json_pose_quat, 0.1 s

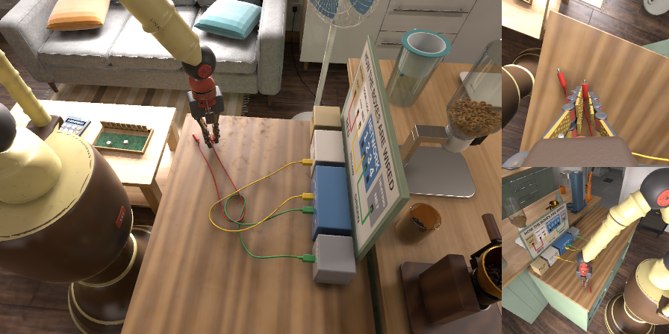R 447 244 29, 0 0 -100, 93 38 0, 10. Base. Camera 635 -382 768, -6 58 -81, 100 9 -1
{"arm": {"position": [0.447, 0.244, 0.029], "rotation": [0.001, 0.558, 0.830, -0.001], "gripper": 0.010}, "base": [0.000, 0.000, 0.000]}

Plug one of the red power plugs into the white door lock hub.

{"arm": {"position": [0.457, 0.243, 0.049], "rotation": [0.001, 0.605, 0.796, -0.002], "gripper": 0.000}}
